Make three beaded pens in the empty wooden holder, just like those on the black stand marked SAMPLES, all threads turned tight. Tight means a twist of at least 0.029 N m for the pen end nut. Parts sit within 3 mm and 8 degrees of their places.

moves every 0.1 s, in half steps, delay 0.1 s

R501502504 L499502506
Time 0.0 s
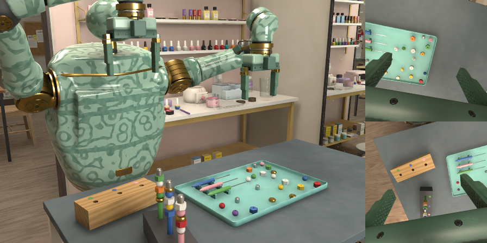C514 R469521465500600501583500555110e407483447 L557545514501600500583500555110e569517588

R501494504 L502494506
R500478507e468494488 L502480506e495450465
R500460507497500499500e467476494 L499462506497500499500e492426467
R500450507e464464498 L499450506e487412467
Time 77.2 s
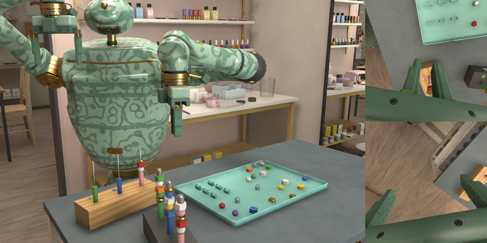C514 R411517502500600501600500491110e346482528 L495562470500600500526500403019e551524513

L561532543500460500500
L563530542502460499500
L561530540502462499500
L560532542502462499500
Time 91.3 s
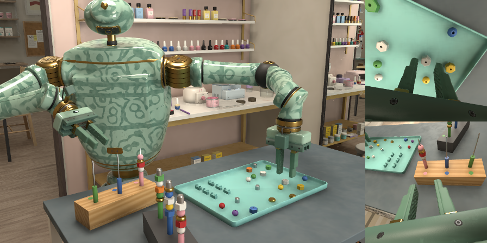C514 R445568471574550454447500415029e336555518 L570596479500600500571500429028e573534552

L500528500
L500522500
hold
hold
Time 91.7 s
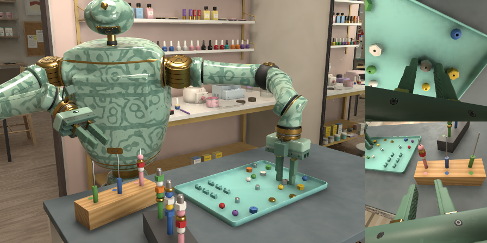C514 R445568471574550454447500415029e336555518 L570601479500600500571500429028e573535551

hold
L498502501500500500472
hold
hold
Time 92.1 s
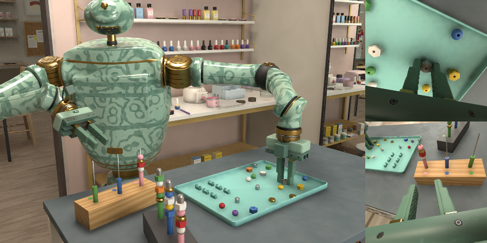C514 R445568471574550454447500415029e336555518 L570602479500600500571500429017e573535551

hold
L501502502
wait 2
L500486500
L496470501499502498500
L477454494499504498500
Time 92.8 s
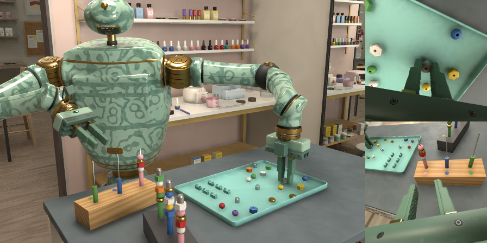C514 R445569471573550454447500415029e336555518 L570599479500600500570500429016e573535551

L454450490500508500500
R498502501 L429452481503512501500
L409460477503514501500
L400462474500516500500
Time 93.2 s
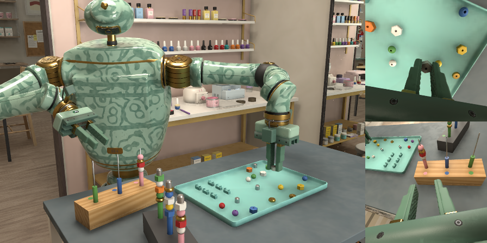C514 R445568471573550454447500415029e336555518 L559589476500600500566500424016e572534550

L398464475500516500500
L399464477501516502500
L398464475501516502500e474496440
L400464474500516500500e469488437
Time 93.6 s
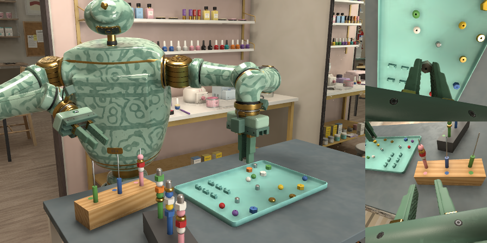C514 R445568471573550454447500415029e336555518 L538581471500600500557500417016e569536539

L398464475500516500500
L398464475500516500500
L397464473499516503500
L400464474499516503500
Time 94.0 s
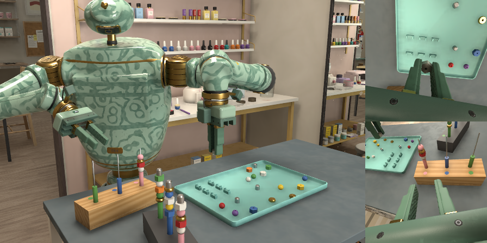C514 R445569471573550454447500415029e336555518 L517573466501600500546500411016e561534525

L401462475500516500500
L398462475500516500500
L398462475498516501500
L398464475498518501500
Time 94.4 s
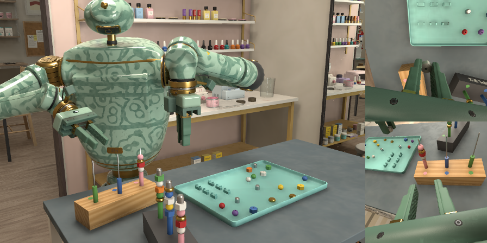C514 R445568471573550454447500415029e336555518 L496565461501600501536500407016e549530511

L401464475498516501500
L410470479498514501500
L425478483498512501500
L452498489498508501500
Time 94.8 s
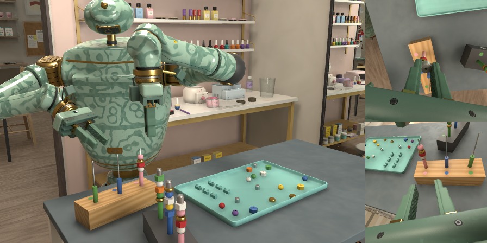C514 R445569471573550454447500415029e336555518 L476557456501600500526500403016e533524501

L474514494
L493516497501502502500
L498508501
hold
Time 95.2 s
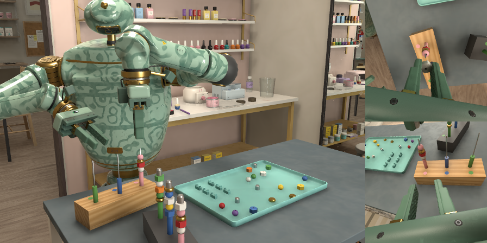C514 R445569471574550454447500415029e336555518 L471559455500600501522500403016e527524498

L501502502
L501504502
L501514502
L502524503
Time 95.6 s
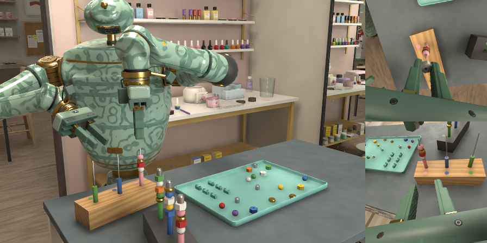C514 R445568471574550454447500415029e336555518 L471559455500600501522501403016e527524498

L502530503499498498500
L502530503e504520499
L501522502
L501518502
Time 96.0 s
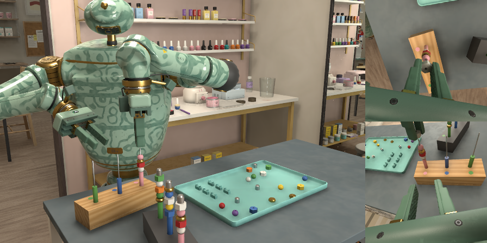C514 R445569471574550454447500415029e336555518 L472565455501600500523500403016e528528498

hold
L499504503
hold
hold
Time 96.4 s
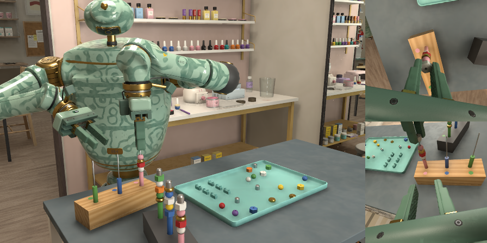C514 R445568471574550454447500415029e336556518 L472566455501600500523500403016e528530498

L500508500
L500514500
L498518501
L499516503498500501510
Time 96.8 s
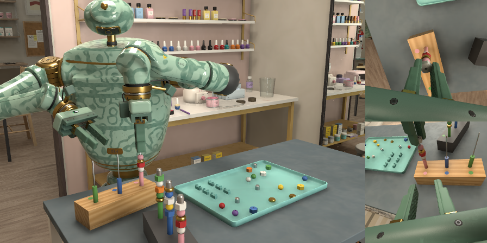C514 R445568471574550454447500415029e336556518 L472568455501600500523500403016e528531498

L501510502
L501504502500500500500
hold
hold
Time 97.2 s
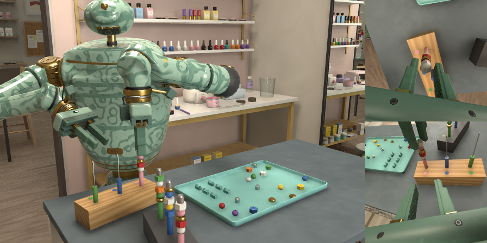C514 R445568471574550454447500415029e336556518 L472569455500600500523500403026e529532498

hold
R513510494 L501486502
R527520486 L504470499500498500500
R546532476 L521456498500490500500
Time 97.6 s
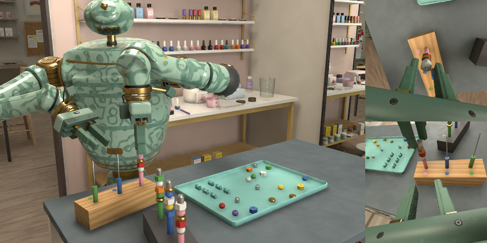C514 R447570470574550454447501415029e337556517 L472567455500600500523500403026e529531498

R560540467e560510474 L538456499500482500500
R568546461 L558474499500472500500
R566544462498500501500 L569500499500466500503
R553538471 L573522497500462500500
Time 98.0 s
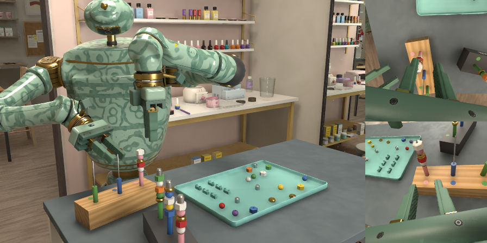C514 R459578463574550454447501415029e349559513 L481560455500600500538500407026e533525500

R537524480 L570536496500460500500
R518514490 L565544499500460500500
R505506497 L562546499500462500500
L564548498500462500500
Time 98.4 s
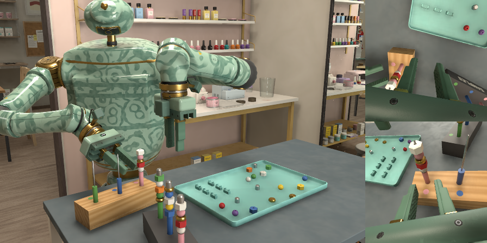C514 R465582459573550454447500415029e358562511 L495567454500600500562500422029e542528506

L564548498499462498500
L567548498499460498500
L565548499500462500494
L564546498500462500500
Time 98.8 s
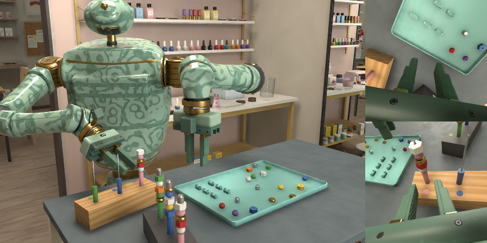C514 R465582459573550454447500415029e358562511 L508577453500600500582500442029e549532512

L564546498499462498500
L567548498499462498500
L565546499500462500500
L559544498500464500500
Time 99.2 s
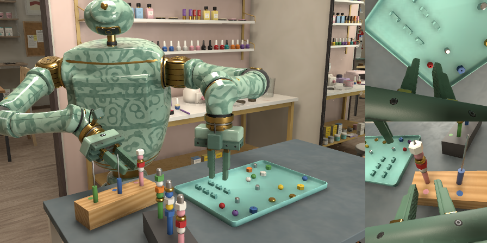C514 R465582459573550454447500415029e358562511 L522587452500600500594500466023e554536517

L554540497500466500500
L540530499499476498500
L527518501499486498500
L510508500500494500500
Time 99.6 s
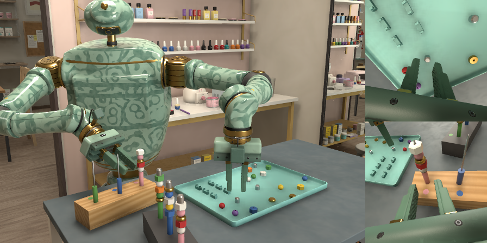C514 R465582459573550454447500415029e358562511 L532594451500600500599500486023e557538520

L503504501
hold
hold
L498508501
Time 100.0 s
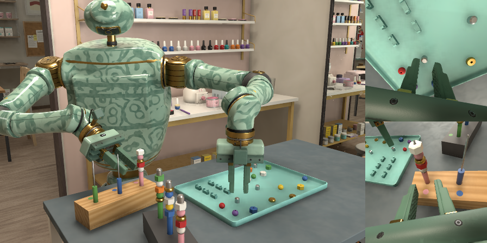C514 R465582459573550454447500415029e358562511 L533594451500600500599500488023e557539520

L496518501
L496526501
L498528501
L498524501
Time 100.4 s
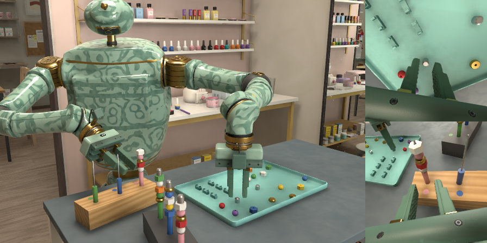C514 R465582459573550454447500415029e358562511 L532598451500600501599500488023e557540520

L498520501
hold
hold
hold
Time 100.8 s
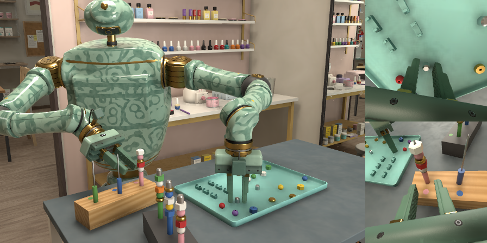C514 R465582459573550454447500415029e358562511 L532601451500600501599500488023e556541520

L500502500497500499477
hold
L501502502500500500500
hold
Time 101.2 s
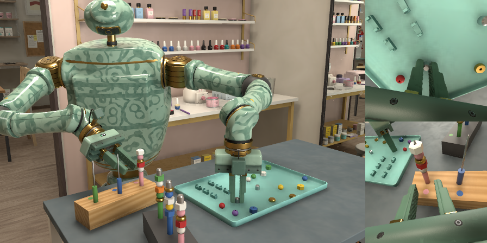C514 R465582459573550454447500415029e358562511 L532601451500600499599500488011e557541520

hold
hold
R509506496 L500488500
R519514489 L496470501500498500500
R528520484 L484452501500492500500
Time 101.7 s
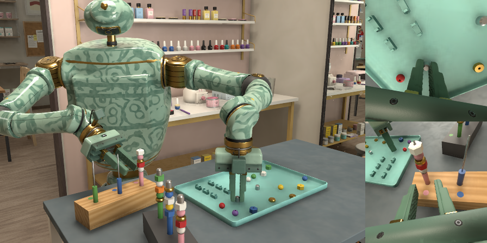C514 R467583459573550454447500415029e358562511 L532599451500600500599500488011e557541520

R531522481 L466444504500484500500
R528520484 L445444504500474500500
R523516487 L427446503500466500500
R514510493 L419450505500462500500
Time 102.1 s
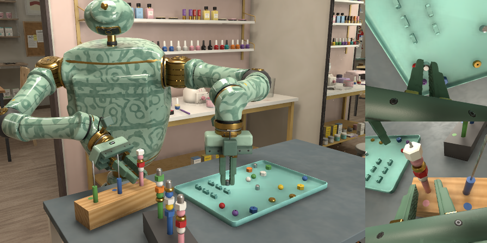C514 R473587455573550454447500415029e365564510 L524588452500600499600500503011e556537519

R503504498 L420452506500464500500
L419452505500462500500
L419452505501462502500
L421452505501462502500
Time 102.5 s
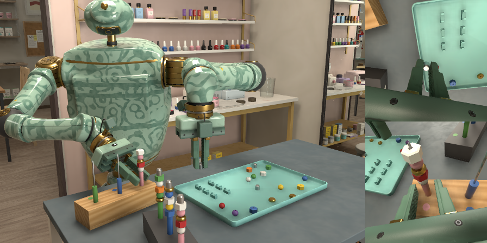C514 R474587454573550454447500415029e368564510 L507577453501600499596500529011e551530513

L421450505500462500500
L419450505500462500500
L419450505500462500500
L421452505500462500500
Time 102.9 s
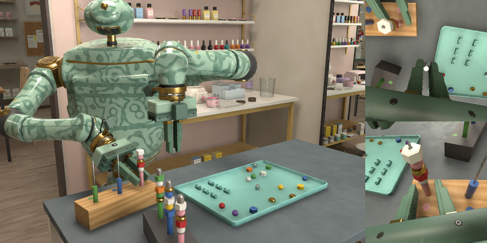C514 R474587454573550454447500415029e368564510 L490567454501600500584500554011e542522507

L423452504500464500500
L430460504498468501500
L445474504498474501500
L465496505500484500500
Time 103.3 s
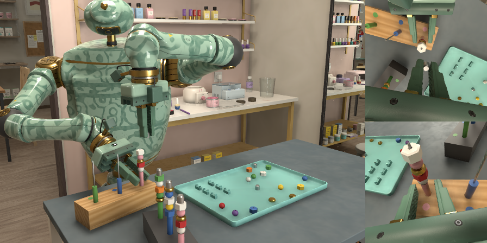C514 R474587454573550454447500415029e367564510 L475557455501600500568500573011e531512502

L482512502501492502500
L494514502
L498506501
hold
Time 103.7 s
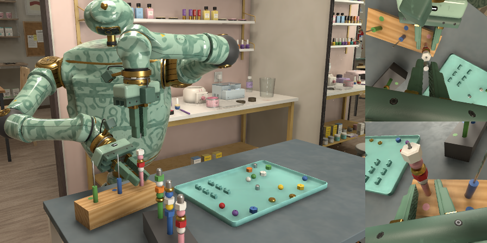C514 R474587454573550454447500415029e367564510 L472558455500600500564500577011e528511501

hold
L501514502
L501524502
L503532501
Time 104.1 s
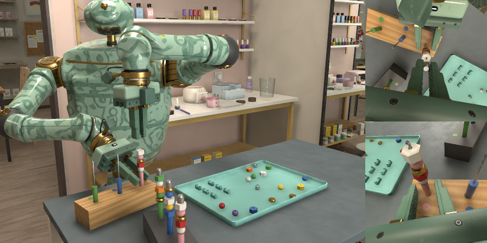C514 R474587454573550454447500415029e367564510 L472560455500600500564500577011e528512501

L500530500
L501524502
L501518502
hold
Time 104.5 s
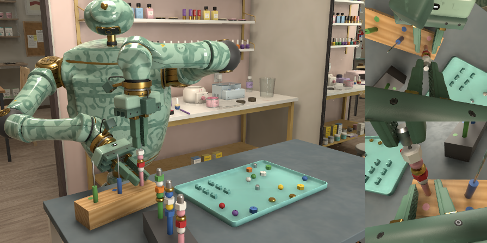C514 R474587454573550454447500415029e367564510 L472565455500600500564500577011e529515500

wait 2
L500502500
R500502500500500500480
L500502500
L500502500
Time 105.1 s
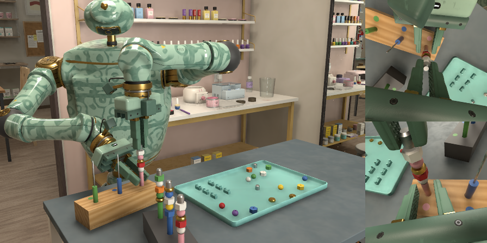C514 R474587454573550454447500415011e367564510 L472566455500600500564500577011e529515500

hold
R501502502500500500497 L500502500499506498500
R501502502500500500507 L500502500499542498500
L500502500500584500500e502528496
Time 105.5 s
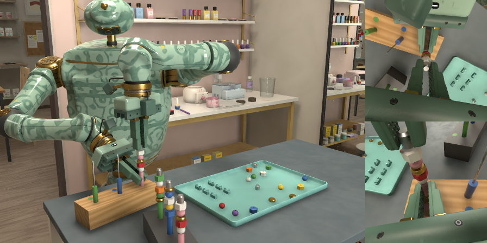C514 R474587454573550454447500415010e368564510 L472566455500600500568500574011e529515500

L500502500500606500500
L500502500498610501500
L500502500498608501500
L500502500500610500500
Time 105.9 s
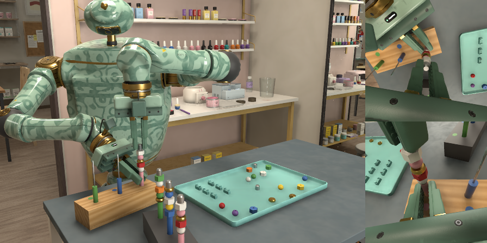C514 R474587454573550454447501415010e368564510 L472566455500600500600500509011e529522499

L500502500500610500500
L500502500500612500500e491530494
L500502500500608500500
L498502501500610500500
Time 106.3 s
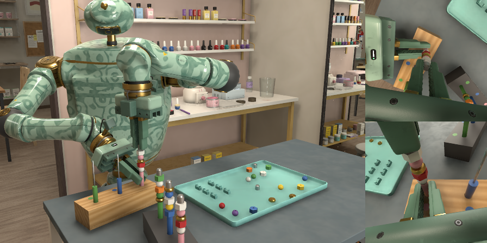C514 R474587454573550454447501415010e368564510 L472566455500600500576500435011e528529498

L498502501500612500500
L500502500500610500500
L500502500500610500500e496504498
L501502502500608500500e500494500
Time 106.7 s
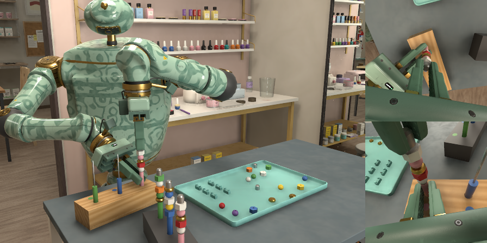C514 R474587454573550454447501415010e368564510 L472566455500600500507500400011e527535497

L501502502498610501500e503490501
L500502500498610501500e500494500
L500502500500610500500e499494498
L500502500500610500500e499494498
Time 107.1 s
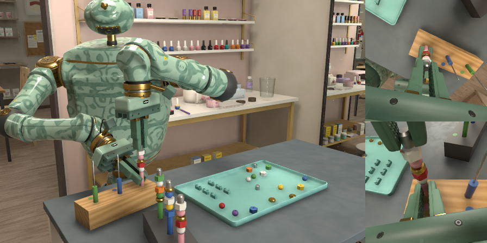C514 R474587454573550454447501415010e368564510 L472566455500600500434500425011e527535498

L501502502500610500500e500494500
L501502502500610500500e501492502
L501502502500610500500e500492500
L500502500500610500500e499490498
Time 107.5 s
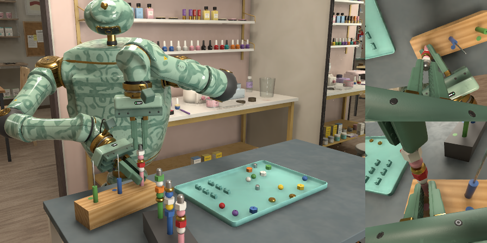C514 R474587454573550454447501415010e368564510 L472566455500600500400500494011e527535497

L500502500500608500500e500494500
L500502500500610500500e500494500
L500502500500610500500e500494500
L500502500500610500500e500494500
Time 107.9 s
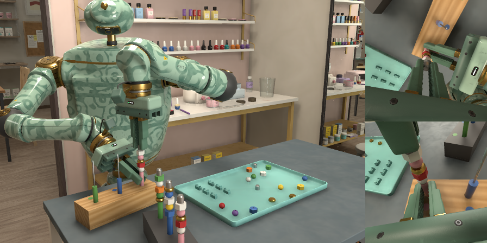C514 R474587454573550454447501415010e368564510 L472566455500600500425500567011e527535497

L502502499500610500500
L502502499500608500500
L500502500500610500500
L500502500500602500510
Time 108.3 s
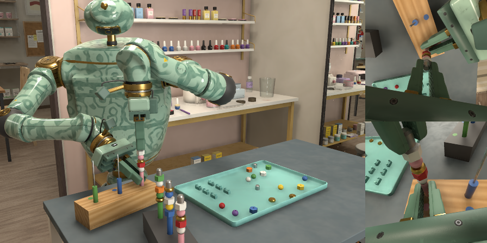C514 R474587454573550454447501415010e368564510 L472566455500600500495500600011e526538497

L500502500500568500500
hold
hold
L500502500500492500500
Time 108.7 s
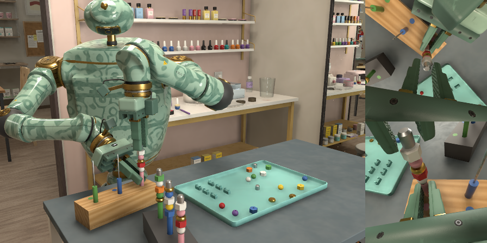C514 R474587454573550454447500415010e368564510 L472566455500600500534500594021e524541497

L500502500500454500500
L499502503500412500500
L499502503498388501500
L501502502498386501500
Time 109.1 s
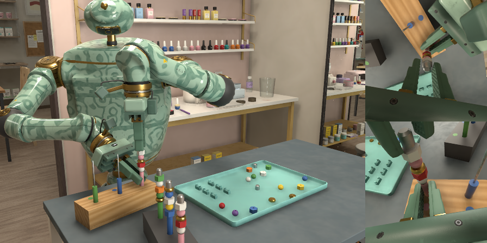C514 R474587454573550454447500415010e368564510 L472566455500600500494500600021e525538497

L500502500500384500500
L500500500500386500500
L501500502499386498500
L499500503500386500500
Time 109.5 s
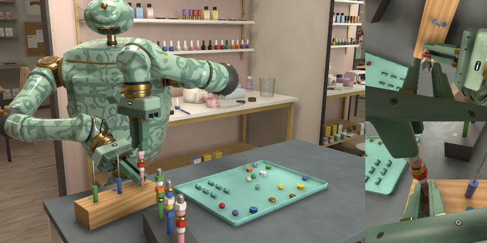C514 R474587454573550454447500415010e368564510 L472566454500600500422500563021e528531498

L499502503500386500500
L498502501500386500500
L500502500499386498500
L499500503500388500500
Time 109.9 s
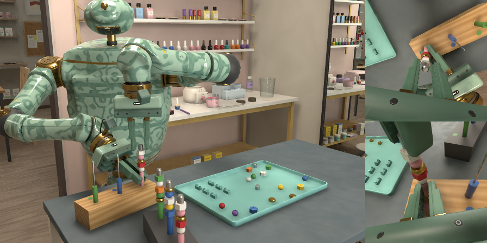C514 R474587454573550454447500415010e368564510 L472566455500600500401500485021e529524499

L499500503500388500500
L501500502500386500500
L500502500499386498500
L498502501499386498500
